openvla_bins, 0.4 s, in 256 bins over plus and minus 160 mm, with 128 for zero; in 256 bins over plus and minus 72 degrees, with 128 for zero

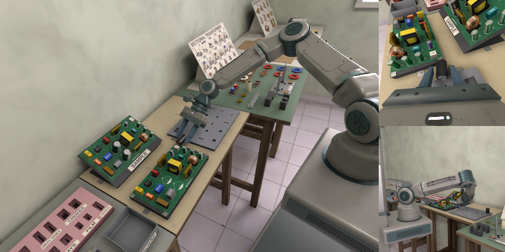R -26 48 851, -48 88 3, -70 -40 60, 42. Base. Camera 1398, -9 -78 -63

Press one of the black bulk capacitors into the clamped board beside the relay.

128 128 129 128 128 128 0 128 128 128
